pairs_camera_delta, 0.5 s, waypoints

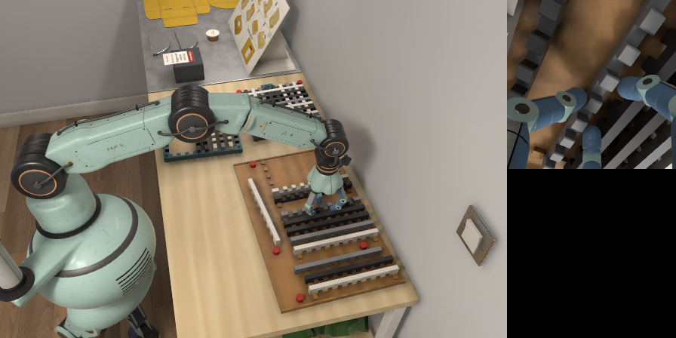R 191 100 1344, 0 69 72, 25 70 -67, 38, tips 0 -14 147, 29 17 147, -29 17 147. Base. Camera 1073, 0 -69 -72

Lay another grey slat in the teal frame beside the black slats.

position x=+0 y=+0 z=+0 rotation rx=+0.0 ry=+0.1 rz=-0.7 grip=-23 thumb thumb_x=+0 thumb_y=+8 thumb_z=-1 index index_x=-6 index_y=-4 index_z=+0 middle middle_x=+6 middle_y=-4 middle_z=+0 | base forward=+0 left=+0 turn_left=+0.0
